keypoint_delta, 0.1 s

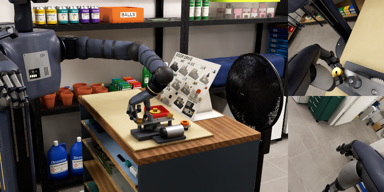R -373 284 911, 0 100 0, 82 0 -58, 96, tips 15 -12 123, 21 106 124, 4 106 125, -13 107 122, -28 104 102. L -17 497 1316, 0 100 0, 97 0 -26, 16, tips 17 -30 124, 24 -59 124, 6 -63 125, -10 -42 56, -22 -41 51. Base. Camera 590, 0 29 96, 100 0 0

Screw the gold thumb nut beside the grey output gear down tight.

R499501499501499500501499500 L499500497485500501514500498t491483494i499504499m500510496r500500499l501500501 B500500500
